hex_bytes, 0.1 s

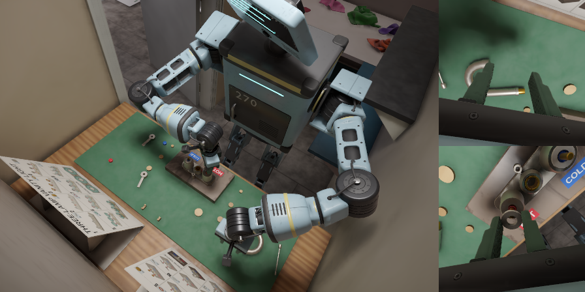R 21 917 548, 1 100 0, -32 1 95, 28. L 103 915 249, -1 100 0, -84 0 54, 50. Base. Camera 1058, 6 81 58, 100 -7 0

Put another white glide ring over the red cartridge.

8087FE83E800800800CDC8008008008008008008C7800800800
